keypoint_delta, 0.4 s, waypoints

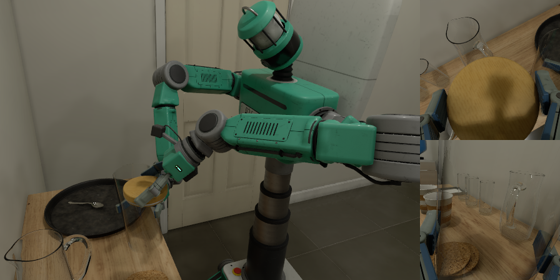R -179 538 729, -31 2 -95, -94 13 31, 103. L -137 393 620, -75 65 -6, -7 0 100, 97. Camera 701, 2 39 92, 100 -4 0

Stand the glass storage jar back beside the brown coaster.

R497542499499509504514478491 L478500556501499490500499509
